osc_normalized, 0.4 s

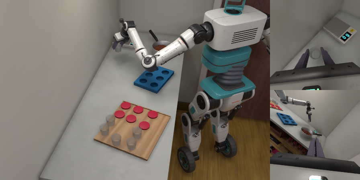R 391 -140 225, 35 91 -24, 89 -24 40, 3. L 504 563 111, 55 14 -82, 25 -97 0, 51. Base. Camera -1114 1100 1091, 72 -30 -63, -38 -93 1

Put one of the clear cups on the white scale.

[0.000, 0.000, 0.000, 0.000, 0.000, 0.000, 1.00, 0.465, -0.352, -0.010, 0.005, 0.002, -0.036, 0.25, 0.000, 0.000, 0.000]
